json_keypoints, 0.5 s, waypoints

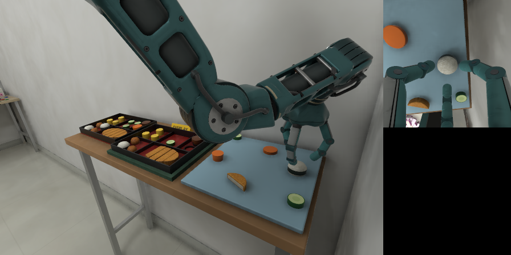R 486 -184 63, 0 0 -100, -63 -78 0, 50, tips 0 -33 152, 29 17 152, -29 17 152. Base. Camera -25 -260 345, 71 60 -38, 61 -78 -9
{"arm": {"points": [486.1, -184.3, 183.3, 507.7, -156.3, 63.3, 463.7, -211.3, 63.3], "thumb": [0.0, -33.3, 152.4], "index": [28.9, 16.7, 152.1], "middle": [-29.3, 16.9, 152.3]}, "base": [0.0, 0.0, 0.000]}

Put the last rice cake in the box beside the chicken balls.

{"arm": {"points": [485.8, -184.6, 149.9, 507.5, -157.3, 29.8, 463.5, -212.3, 30.0], "thumb": [0.0, -33.4, 152.4], "index": [29.1, 16.7, 152.0], "middle": [-29.5, 16.4, 152.0]}, "base": [-0.1, 0.0, 0.000]}
